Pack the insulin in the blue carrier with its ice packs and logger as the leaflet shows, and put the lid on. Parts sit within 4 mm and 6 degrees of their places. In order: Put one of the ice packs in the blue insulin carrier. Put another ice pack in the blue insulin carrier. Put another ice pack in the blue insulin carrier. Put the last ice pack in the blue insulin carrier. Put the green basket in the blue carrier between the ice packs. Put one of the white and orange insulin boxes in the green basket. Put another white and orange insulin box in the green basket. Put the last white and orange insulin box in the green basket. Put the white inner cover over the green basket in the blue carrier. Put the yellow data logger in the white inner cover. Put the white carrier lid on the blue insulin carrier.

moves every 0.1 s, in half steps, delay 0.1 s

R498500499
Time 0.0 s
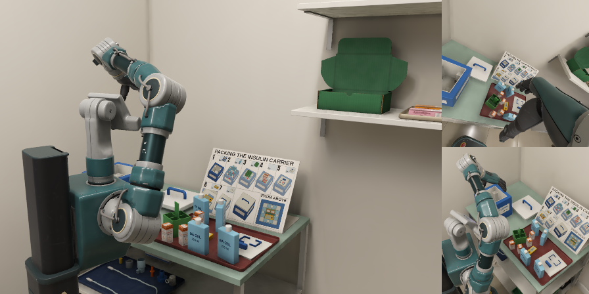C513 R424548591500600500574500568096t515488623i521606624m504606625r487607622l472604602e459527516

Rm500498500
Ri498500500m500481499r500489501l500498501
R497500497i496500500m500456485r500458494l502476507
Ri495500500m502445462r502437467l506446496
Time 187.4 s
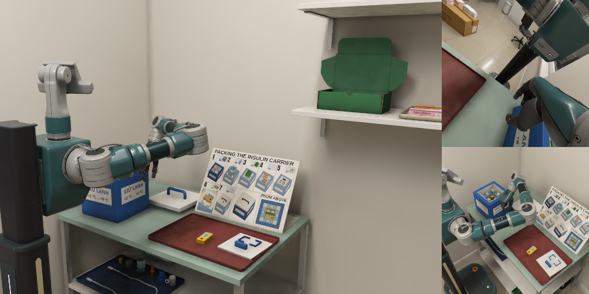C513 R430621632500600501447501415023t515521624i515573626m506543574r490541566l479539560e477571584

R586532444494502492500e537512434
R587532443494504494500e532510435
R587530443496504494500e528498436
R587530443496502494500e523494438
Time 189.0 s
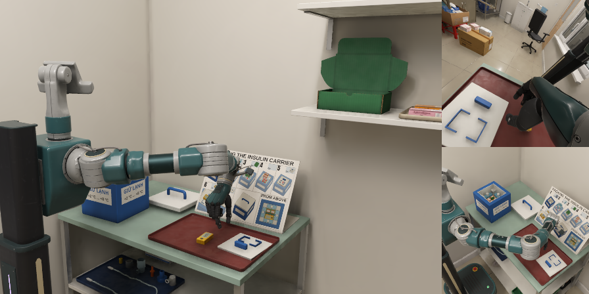C513 R505648585517598487440500420023t515521624i515573626m506543574r490541566l479539560e492577539

R548516470497500495500
R532510479
R520508485499500497500e501500504
R511504491
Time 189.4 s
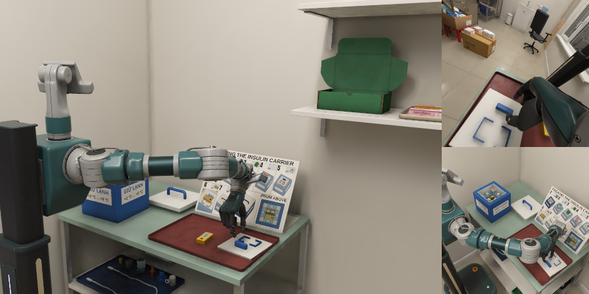C513 R516652578519597486440500420023t515521624i515573626m506543574r490541566l479539560e492580537

R506500496
hold
hold
hold
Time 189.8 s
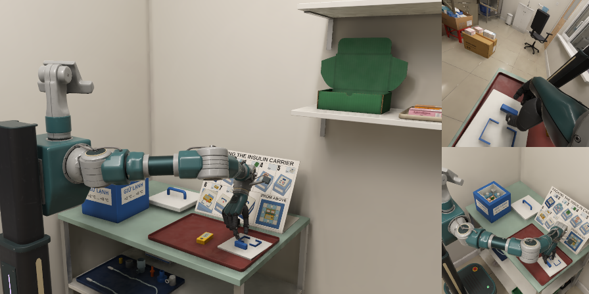C513 R519653576519597485440500420023t515521624i515573626m506543574r490541566l479539560e492579537

hold
hold
R496498501
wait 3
R496510501498502499500t500506500i500493500
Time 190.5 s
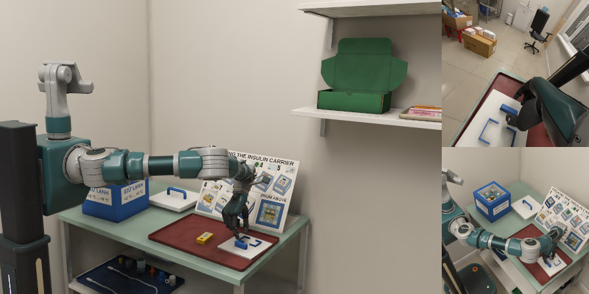C513 R519653576519597485440500420023t515521624i515573626m506543574r490541566l479539560e492579537

R494522500499502497500
R494532500i500493500
R496532499t500504500i500493500
R496530499t500504500i500493500
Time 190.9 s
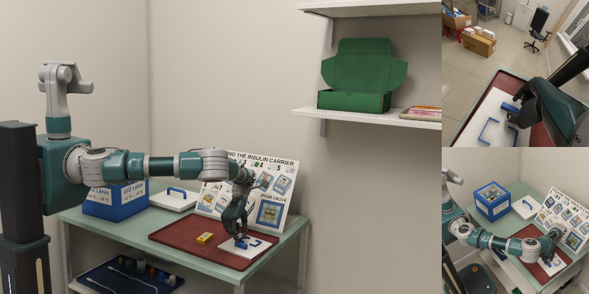C513 R518658576520597484439500421013t515526624i515566626m506543574r490541566l479539560e492581538

R496524501500500500500t500504500i500493500
R496514501t500504500i501493500
Rt500504500i501493500
Rt500505500i501492499
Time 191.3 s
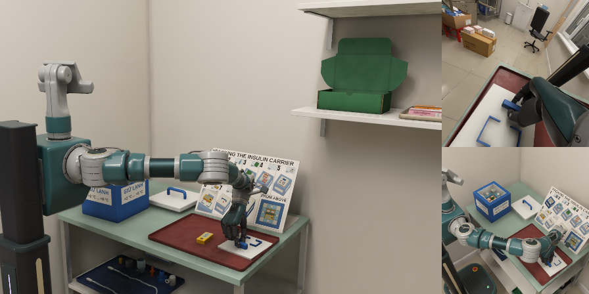C513 R518663577520597484439500421005t515531624i516558626m506543574r490541566l479539560e492583540

Rt500503499i501494498
Rt501510497i502489496m500500498r500500498l500500498
Rt502517494i503484493m500500497r500500497
Rt502519494i503482493m500500497l501500497
Rt502519494i503481493m500500497r500500497
